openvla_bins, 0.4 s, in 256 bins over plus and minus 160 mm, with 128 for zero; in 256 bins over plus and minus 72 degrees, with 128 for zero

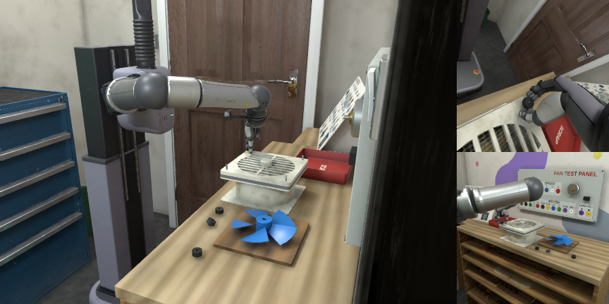R 70 -13 1123, -1 95 31, 1 -31 95, 27, tips 12 20 104, 20 59 105, 6 59 105, -8 34 52. Base. Camera 463, 0 -94 -33

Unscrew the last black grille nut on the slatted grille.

127 128 129 127 197 151 86 128 128 128 128 128 128 128 128 128 128 128 129 128 128 128
